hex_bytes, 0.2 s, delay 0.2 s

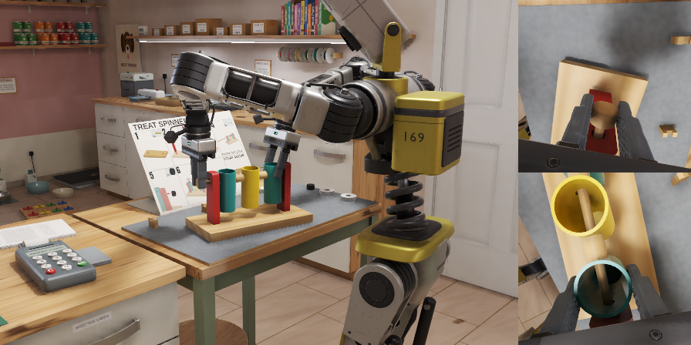R 35 378 1592, -27 95 -15, -50 0 87, 49. L -160 379 1476, 0 100 0, -50 -1 86, 27. Base. Camera 1390, 0 23 97, 100 1 0

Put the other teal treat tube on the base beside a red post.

81C80180B80080080098D7FB802801800800800FFD800800800
